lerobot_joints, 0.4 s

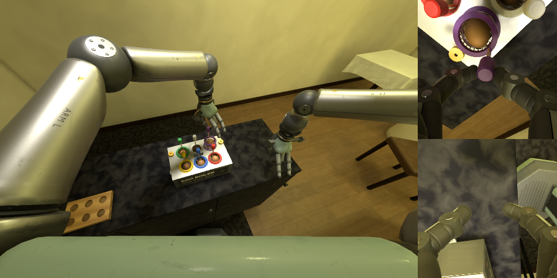R joints 108 51 -126 111 -66 2 -45, 481 -304 1039, 0 -2 -100, -98 -20 0, 34, tips 0 -27 145, 23 101 130, 0 25 147, -23 101 131. L joints 106 0 -122 64 -65 34 31, 611 2 1104, -8 -7 -99, 57 81 -11, 11, tips 0 13 143, 23 -77 145, 0 -15 145, -23 -78 145. Torso joints 890. Base. Head 0 52. Camera 132 -2 1614, 62 0 -79, 0 -100 0
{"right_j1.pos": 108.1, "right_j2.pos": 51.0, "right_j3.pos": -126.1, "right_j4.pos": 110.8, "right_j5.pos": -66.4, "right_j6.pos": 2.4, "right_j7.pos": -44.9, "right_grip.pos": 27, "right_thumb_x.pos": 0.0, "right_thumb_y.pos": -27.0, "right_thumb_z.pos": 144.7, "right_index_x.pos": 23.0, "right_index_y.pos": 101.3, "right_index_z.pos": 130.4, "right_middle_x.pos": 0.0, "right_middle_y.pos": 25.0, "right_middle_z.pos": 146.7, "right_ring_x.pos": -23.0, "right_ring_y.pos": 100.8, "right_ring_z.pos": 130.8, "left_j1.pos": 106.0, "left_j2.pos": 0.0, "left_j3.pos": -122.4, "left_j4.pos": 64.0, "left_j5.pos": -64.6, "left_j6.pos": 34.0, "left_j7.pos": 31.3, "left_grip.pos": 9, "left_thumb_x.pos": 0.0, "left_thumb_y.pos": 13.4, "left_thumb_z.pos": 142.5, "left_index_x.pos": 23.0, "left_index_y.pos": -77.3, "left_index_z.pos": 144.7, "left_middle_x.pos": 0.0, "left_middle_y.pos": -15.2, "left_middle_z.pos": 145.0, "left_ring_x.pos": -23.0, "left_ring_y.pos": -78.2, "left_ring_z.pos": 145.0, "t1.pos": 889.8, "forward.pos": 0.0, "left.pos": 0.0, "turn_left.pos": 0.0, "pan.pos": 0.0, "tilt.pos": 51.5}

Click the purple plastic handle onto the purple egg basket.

{"right_j1.pos": 108.1, "right_j2.pos": 51.0, "right_j3.pos": -126.1, "right_j4.pos": 110.8, "right_j5.pos": -66.4, "right_j6.pos": 2.3, "right_j7.pos": -44.9, "right_grip.pos": 27, "right_thumb_x.pos": 0.0, "right_thumb_y.pos": -26.9, "right_thumb_z.pos": 144.7, "right_index_x.pos": 23.0, "right_index_y.pos": 102.8, "right_index_z.pos": 128.9, "right_middle_x.pos": 0.0, "right_middle_y.pos": 24.9, "right_middle_z.pos": 146.7, "right_ring_x.pos": -23.0, "right_ring_y.pos": 103.2, "right_ring_z.pos": 128.5, "left_j1.pos": 106.9, "left_j2.pos": 0.8, "left_j3.pos": -121.8, "left_j4.pos": 65.5, "left_j5.pos": -65.0, "left_j6.pos": 33.6, "left_j7.pos": 31.7, "left_grip.pos": 0, "left_thumb_x.pos": 0.0, "left_thumb_y.pos": -16.5, "left_thumb_z.pos": 125.1, "left_index_x.pos": 23.0, "left_index_y.pos": -77.9, "left_index_z.pos": 144.6, "left_middle_x.pos": 0.0, "left_middle_y.pos": 30.5, "left_middle_z.pos": 112.5, "left_ring_x.pos": -23.0, "left_ring_y.pos": -78.2, "left_ring_z.pos": 145.0, "t1.pos": 889.8, "forward.pos": 0.0, "left.pos": 0.0, "turn_left.pos": 0.0, "pan.pos": 0.0, "tilt.pos": 51.5}
